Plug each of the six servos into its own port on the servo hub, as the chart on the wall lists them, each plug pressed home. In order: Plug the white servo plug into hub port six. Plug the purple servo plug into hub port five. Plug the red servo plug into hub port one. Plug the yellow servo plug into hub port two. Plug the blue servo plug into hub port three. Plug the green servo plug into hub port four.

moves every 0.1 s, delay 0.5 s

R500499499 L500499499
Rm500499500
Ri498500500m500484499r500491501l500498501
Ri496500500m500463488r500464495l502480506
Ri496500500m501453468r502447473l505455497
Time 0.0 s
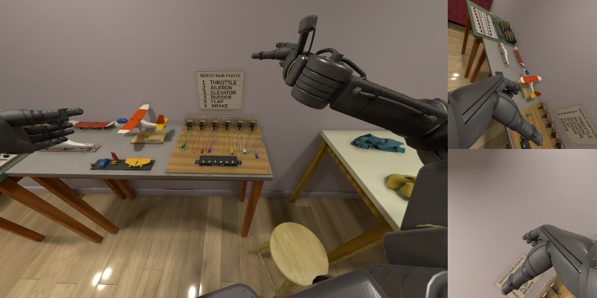C542 R528519366433504574573491567081t513490603i518589604m503590605r489590602l476588586e608545299 L424538315549525583583457464081t513510603i518411604m503411605r489410602l476412586e377530212 E486542

Ri497500500m502465463r502457456l506449473
Rm501485474l503469461
Rm501496489l502490471
Rm500499495r500500495
Rm500500496r500501496l501500495
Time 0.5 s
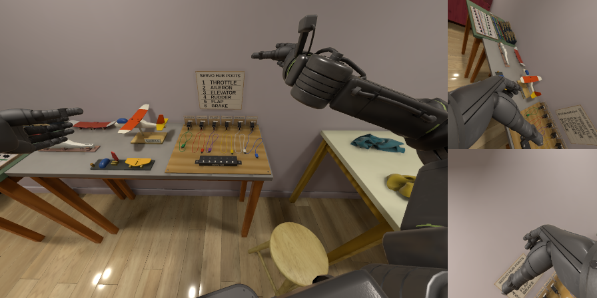C542 R528519366433504574573491567073t513490603i515589604m503561599r489565601l478575591e608545299 L424538315549525583583457464081t513510603i518411604m503411605r489410602l476412586e377530212 E486542

hold
R498500500502498499500
R493500502504495496500r500500499l500500499
R487501505506491493500e501500499
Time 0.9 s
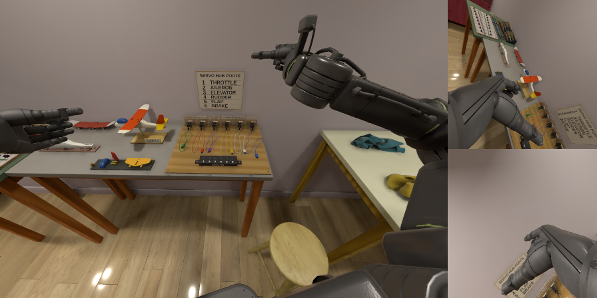C542 R528519366433504574573491567061t513489603i513589604m505536566r491533559l482533554e608545299 L424538315549525583583457464081t513510603i518411604m503411605r489410602l476412586e377530212 E486542

R480503507509487489500e501499499
R474506507511482485500e500499499
R469511505514478481500e501502499
R466519503516474477500e502502498
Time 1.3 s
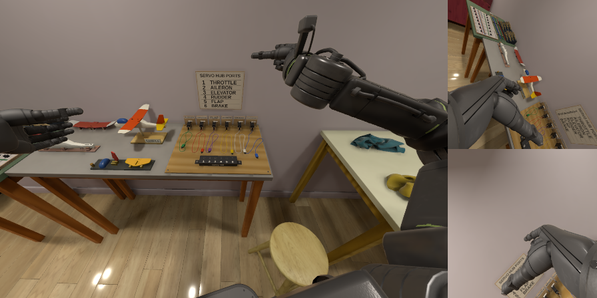C542 R528519366432504573573490568061t513489603i513589604m505537563r491534556l482533551e608545299 L424538315549525583583457464081t513510603i518411604m503411605r489410602l476412586e377530212 E486542

R465529498517471472500e503501497
R466542493518467468500e502500497
R469556486518464465500e504501496
R476572479516461462500
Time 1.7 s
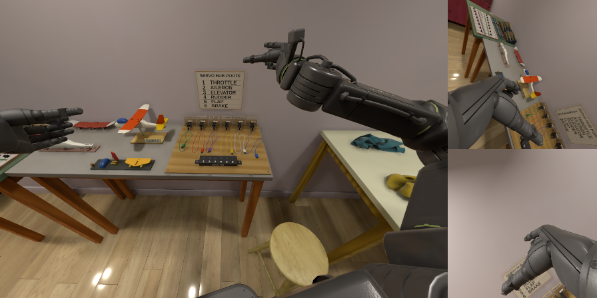C542 R520520368422506563560475576061t513489603i513589604m505537563r491533556l482533550e608545299 L424538315549525583583457464081t513510603i518411604m503411605r489410602l476412586e377530212 E486542

R487586471514459459500
R501597464511457458500
R517603458508455458500e503500496
R533604453504455460500
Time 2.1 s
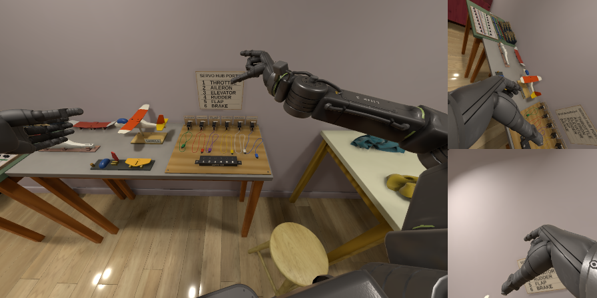C542 R509531367410522538521446582061t513489603i513589604m505537563r491533556l482533550e608545298 L424539315549525583583457464081t513510603i518411604m503411605r489410602l476412586e377530212 E486542

R548600450500455461500
R559592449496457463500
R566579450492460466500e501500499
R568565453490464470500e500498500
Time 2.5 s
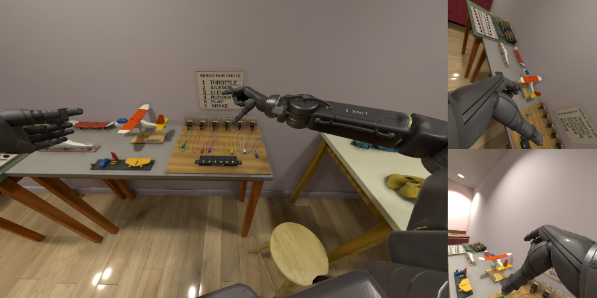C542 R504559357419558505460438567061t513489603i513589604m505537563r491533556l482533550e610546297 L424538315549525583583457464081t513510603i518411604m503411605r489410602l476412586e377530212 E486542

R565550458489469475500e500498500
R558537465489475479500e500500500
R547525472490480484500e499499501
R534516481493486489500
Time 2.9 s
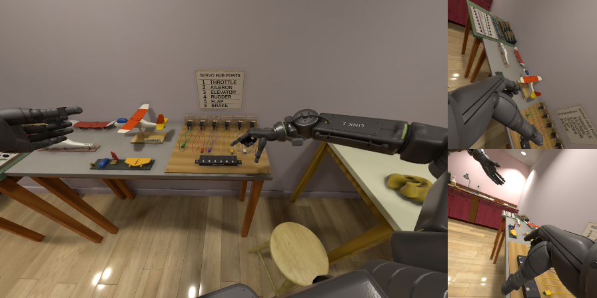C542 R520591341455585474413464535061t513489603i513589604m505537563r491533556l482533550e611547295 L424538315549525583583457464081t513510603i518411604m503411605r489410602l476412586e377530212 E486542

R519508488495492493500
hold
hold
R501499499
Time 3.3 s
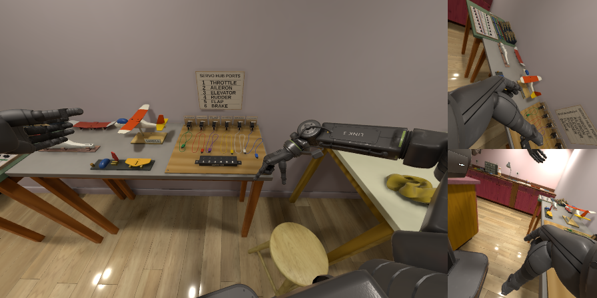C542 R542609328490589455400492506061t513489603i513589604m505537563r491533556l482533550e612548294 L424539315549525583583457464081t513510603i518411604m503411605r489410602l476412586e377530212 E486542

hold
hold
hold
hold
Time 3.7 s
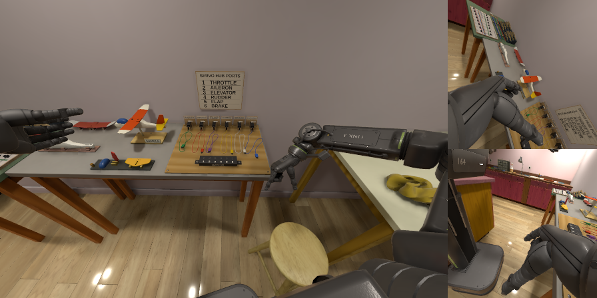C542 R549612324501586450400500497061t513489603i513589604m505537563r491533556l482533550e612547294 L424538315549525583583457464081t513510603i518411604m503411605r489410602l476412586e376530212 E486542

R500499498
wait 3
B501500500
B506500500
L500500499 B515501500
B526501500
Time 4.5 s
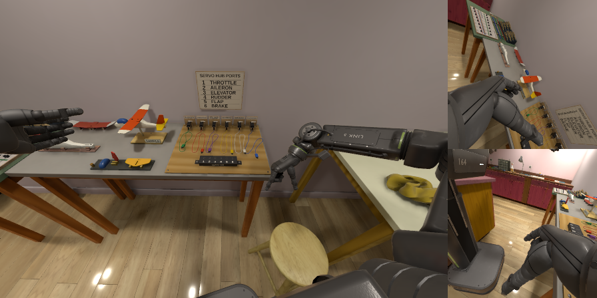C542 R549611324502586450400500497061t513489603i513589604m505537563r491533556l482533550e612547294 L424538315549525583583457464081t513510603i518411604m503411605r489410602l476412586e377530212 E486542

B536501500
B544501500
B551502500
B556503500
B559503500
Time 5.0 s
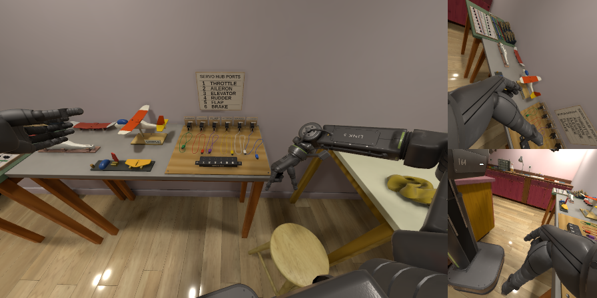C542 R549611325502586450400500497061t513489603i513589604m505537563r491533556l482533550e611547296 L423538316549525584583457464081t513510603i518411604m503411605r489410602l476412586e376530215 E486542

B560502500
B559502500
B556502500
B551502500
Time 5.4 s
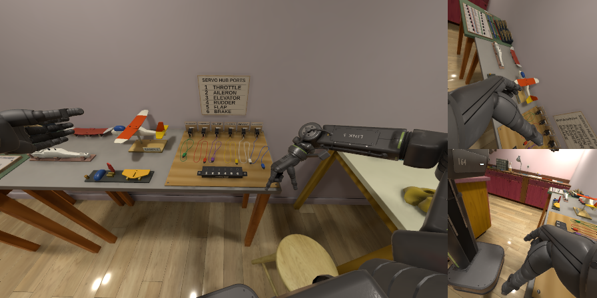C542 R548611324501586450400500498061t513489603i513589604m505537563r491533556l482533550e610546294 L422538317550525583582457464081t513510603i518411604m503411605r489410602l476412586e374529215 E486542

B545501500
B536501500
B527501500
B517501500
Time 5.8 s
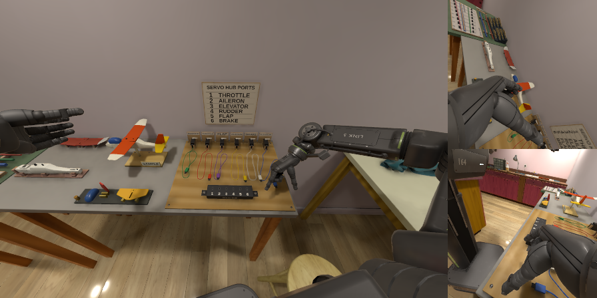C542 R548607325501586449400500498061t513489603i513589604m505537563r491533556l482533550e611543295 L423534318550525583582457464081t513510603i518411604m503411605r489410602l476412586e374526216 E486542

hold
hold
hold
hold
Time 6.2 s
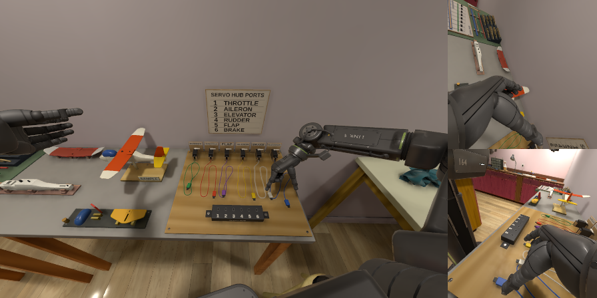C544 R550608319501586449400500498061t513489603i513589604m505537563r491533556l482533550e613544288 L425536312550525583582457464081t513510603i518411604m503411605r489410602l476412586e377527210 E486542

hold
hold
hold
hold
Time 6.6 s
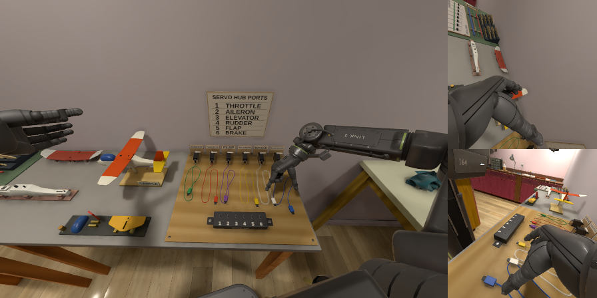C542 R550611320501586449400500498061t513489603i513589604m505537563r491533556l482533550e613547289 L425539314551525582582457463081t513510603i518411604m503411605r489410602l476412586e376531212 E486542

hold
E494510
E479533
E463559
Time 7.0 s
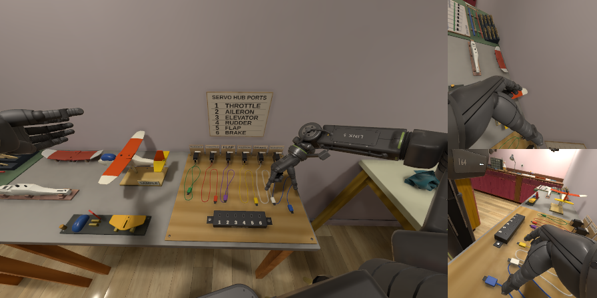C542 R548614321501586449400500498061t513489603i513589604m505537563r491533556l482533550e611550290 L423541314550525583582457464081t513510603i518411604m503411605r489410602l476412586e375533211 E486542

E455572
E462561
hold
hold
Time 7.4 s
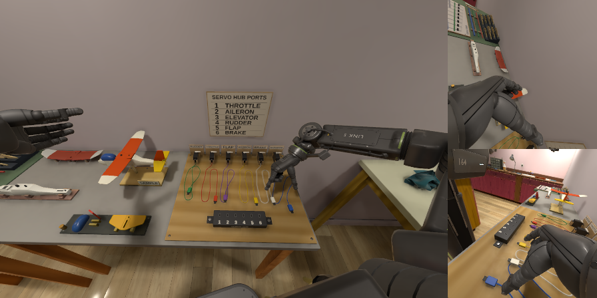C542 R548614320501586450400500498061t513489603i513589604m505537563r491533556l482533550e611550290 L423541313550525583582457464081t513510603i518411604m503411605r489410602l476412586e375533211 E486543

hold
hold
hold
hold
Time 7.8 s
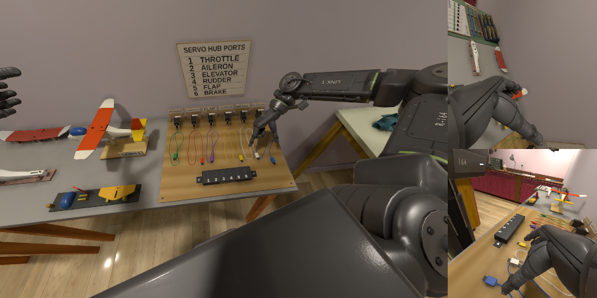C555 R536607326509586450401500483061t513489603i513589604m505537563r491533556l482533550e603543304 L413534301538525589587457476081t513510603i518411604m503411605r489410602l476412586e380526193 E477557

hold
R500501499t500505501i500495501
R499503498t500509500i500490499
R498505498t500511495i500487493e499506502
R497507497t500513489i500487487e499507502
R497509497500499500500t500512488i500490489e498509503
R496510497t501512491i501490494
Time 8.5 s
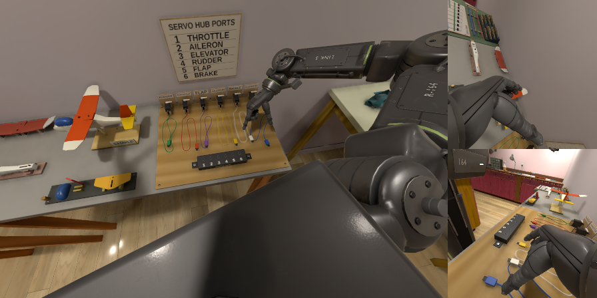C561 R529607331511586451402500478061t513489603i513589604m505537563r491533556l482533550e597543313 L408534299533525591588457481081t513510603i518411604m503411605r489410602l476412586e381526189 E474560

R496510497t501511495i501490498
R496510497t501509498i501495499
R497510497t500504500i500495500
R497511497t500501500i500496500
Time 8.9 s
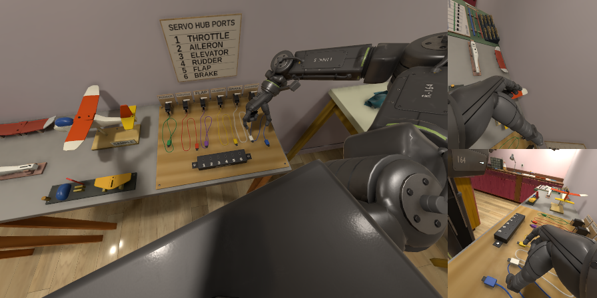C561 R529608330512586451403500478039t513503599i513573598m505537563r491533556l482533550e597544314 L408534299532525591588457481081t513510603i518411604m503411605r489410602l476412586e381526189 E474560

R498511497e497507503
R497511498501499501500t500501500e497508503
R498511498t500500499i500498500e497509503
R498510498t500506499i501493498m500500498r500500498l500500499e499509502
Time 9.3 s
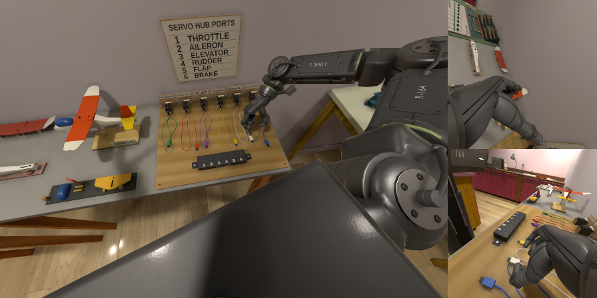C561 R527612330512586451403500477020t514517590i514561591m505537563r491533556l482533550e595546315 L408534299532525591588457481081t513510603i518411604m503411605r489410602l476412586e381526189 E474560

R499509498t500502500i500499500m501500500r500501500l501500500e498507502
R499508498t500505499i500497498m500500499r500500499l500500499
R500506498t500500501i499504501m500500501r500500501l500500501
R500504499
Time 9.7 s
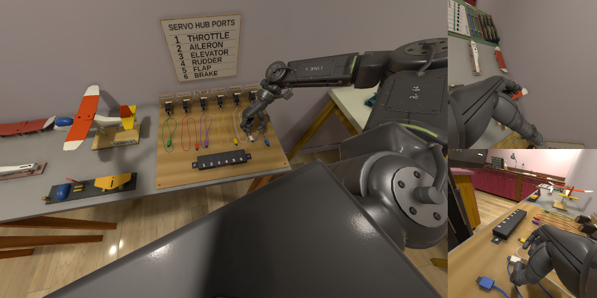C561 R527616329512586451403500477016t514518591i514558592m505537563r491533556l482533550e595548316 L408534299533525591588457481081t513510603i518411604m503411605r489410602l476412586e381526189 E474560

hold
Rt500499500i500501500
hold
R500500499
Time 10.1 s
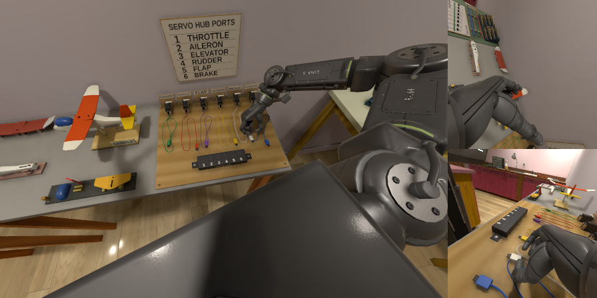C561 R526619329512587451403500476011t514522590i515555591m505536562r492534555l482533550e594550316 L408534299533525591588457481081t513510603i518411604m503411605r489410602l476412586e381526189 E474560

hold
hold
R500502497
R500504496
R500506495
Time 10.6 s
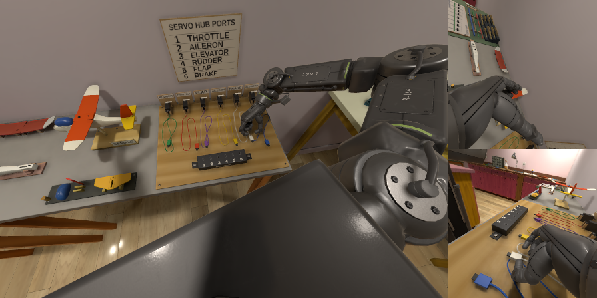C561 R526620329512587451403500476013t514522591i514558591m505536562r492534556l482533551e594550316 L408534299533525591588457481081t513510603i518411604m503411605r489410602l476412586e381526189 E474560

R500508495
R500509495
R500509496
R500508497
R500506499t500503500i500497500
R500504499t501505500i501495500
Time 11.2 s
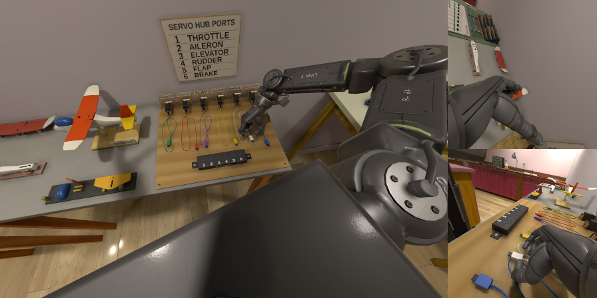C561 R526621328512587451403500476013t514522591i514558591m505536562r492534556l482533551e594551316 L408534299533525591588457481081t513510603i518411604m503411605r489410602l476412586e381526189 E474560

hold
Rt500503500i500495500
Ri500496500
Rt499502500i500496500
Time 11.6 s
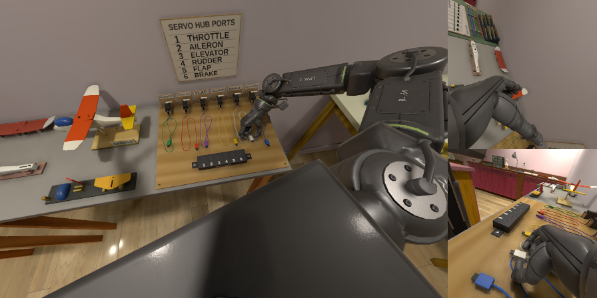C561 R526624327512587451403500476013t514522591i514558591m505536562r492534556l482533551e593551317 L408534299533525591588457481081t513510603i518411604m503411605r489410602l476412586e381526189 E474560

Rt499502500i500496500
Rt499503500i500496500
Rt500502499i501497499l500500499
R501497499t500508496i501492496m500500498r500500498l500500498
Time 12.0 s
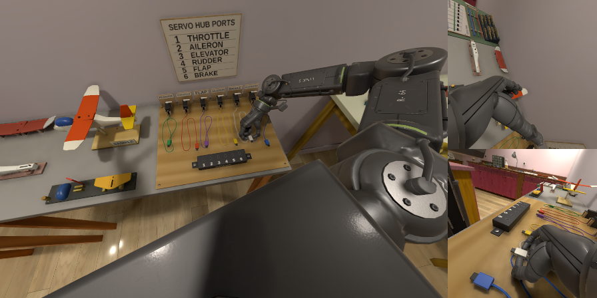C561 R526625327512587451403500476007t515525590i515553591m505536562r492534556l482533551e593552317 L408534299533525591588457481081t513510603i518411604m503411605r489410602l476412586e381526189 E474560

R501493499t501514493i503487492m500500497l501500498
R501485499502497504500t501513494i502488493r500500497l501500498
R500478499505494508500t501508497i502492497m500500497l501501498
R500473498508490513500t501506497i501494497r500500498l501500498
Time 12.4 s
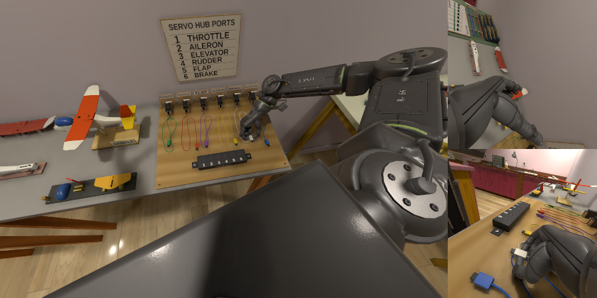C561 R525625327512587451403500476004t515527590i515549591m505536562r492534556l482533551e593552317 L408534299533525591588457481081t513510603i518411604m503411605r489410602l476412586e381526189 E474560

R500473498509489514500m500500497r500500498l500500498
R500480499507491511500r500500498l500500498
R500489499m500500497r500500498l500500498
R500496499501498503500
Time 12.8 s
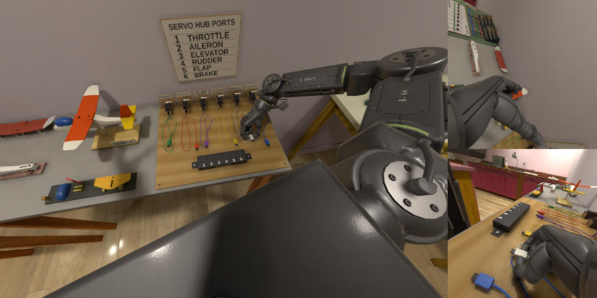C561 R526623327511587452403499476002t515528590i516548591m505537560r492534554l482533548e594551316 L408534299533525591588457481081t513510603i518411604m503411605r489410602l476412586e381526189 E474560

Rt500506498m500500498r500500498l500501498
hold
hold
Rm500501499r500501499l500501499
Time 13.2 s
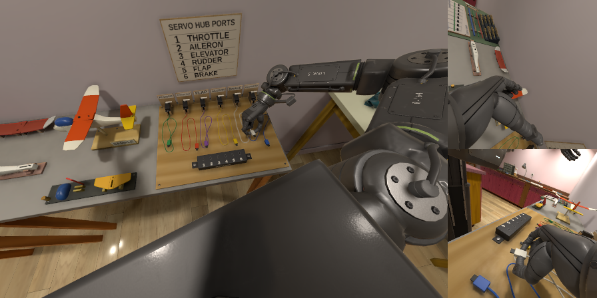C561 R525615327504592461407489465002t515527590i516548591m505537557r492533551l482533546e598550313 L408534299533525591588457481081t513510603i518411604m503411605r489410602l476412586e381526189 E474560

R501499499500499501500
R500497499502497504500
R500494499505494508500
R499490497508491513500r500501499
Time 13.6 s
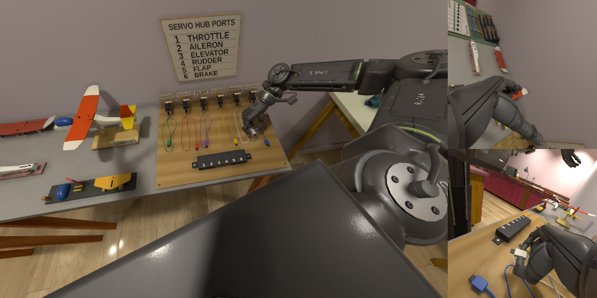C561 R525614327502592462408486463002t514527590i516548591m505537554r492533549l482534544e598550312 L408534299533525591588457481081t513510603i518411604m503411605r489410602l476412586e381526189 E474560

R499487495510489517500
R497485492511487519500
R496485490511487519500
R494487488511486519500
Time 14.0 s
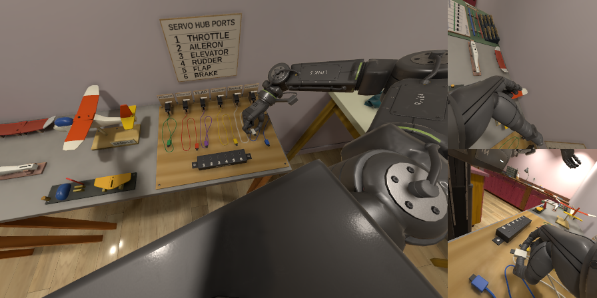C561 R525614327501592462409485462003t514527590i516548591m505538553r492534548l482535543e598550312 L408534299533525591588457481081t513510603i518411604m503411605r489410602l476412586e381526189 E474560

R493489486511487519500
R493491485512487519500r499501500
R493493484511487519500t500507497i500493497
R492495484511486519500t501509496i501492496
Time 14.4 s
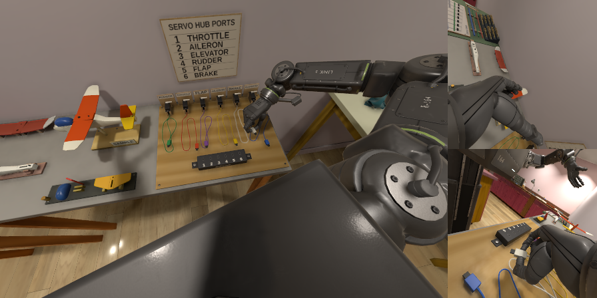C561 R524611326489595471417475450003t514527590i516548591m505538553r492535547l482535543e601551310 L408534299533525591588457481081t513510603i518411604m503411605r489410602l476412586e381526189 E474560

R492497484511486519500t500507497i501493497
R491500484511486519500t501509496i502492495
R492501483511487519500t501510495i502491494
R492503483511487519500t501506497i501494497m500500499
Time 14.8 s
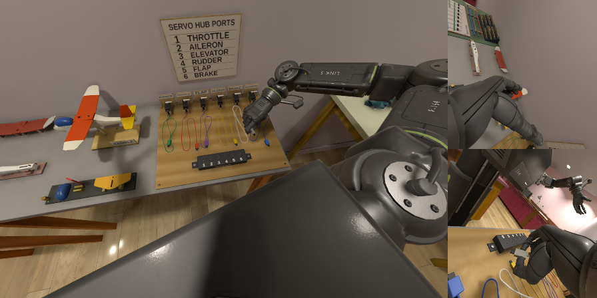C561 R522607323473594480432467435003t514527590i516548591m505538553r492535547l482535543e604551307 L408534299533525591588457481081t513510603i518411604m503411605r489410602l476412586e381526189 E474560

R493504483511487519500
R493506484511487519500
R493508486511487519500
R494510487511486519500
